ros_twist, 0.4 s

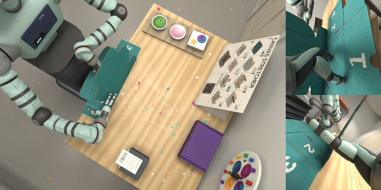R 514 -151 895, -4 30 -95, -12 94 31, 81, tips 103 15 34, 29 123 78, 4 129 85. L 387 18 863, 27 34 -90, -80 60 -1, 67, tips 11 0 104, 14 -81 104, 3 -78 105. Base. Camera 726 -166 1902, -9 17 -98, 86 50 1

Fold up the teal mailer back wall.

right_twist: {linear: {x: 0.081, y: -0.032, z: -0.124}, angular: {x: 0.05, y: 0.15, z: -0.40}}
right_gripper: {position: 0.081}
right_thumb: {thumb_x: 0.000, thumb_y: 0.000, thumb_z: 0.000}
right_index: {index_x: -0.039, index_y: 0.006, index_z: -0.010}
right_middle: {middle_x: 0.000, middle_y: 0.000, middle_z: 0.000}
left_twist: {linear: {x: 0.000, y: 0.000, z: 0.000}, angular: {x: 0.00, y: 0.00, z: 0.00}}
left_gripper: {position: 0.065}
left_thumb: {thumb_x: -0.002, thumb_y: 0.006, thumb_z: -0.001}
left_index: {index_x: 0.000, index_y: -0.002, index_z: 0.000}
left_middle: {middle_x: 0.000, middle_y: -0.003, middle_z: 0.000}
cmd_vel: {linear: {x: 0.000, y: 0.000}, angular: {z: 0.000}}
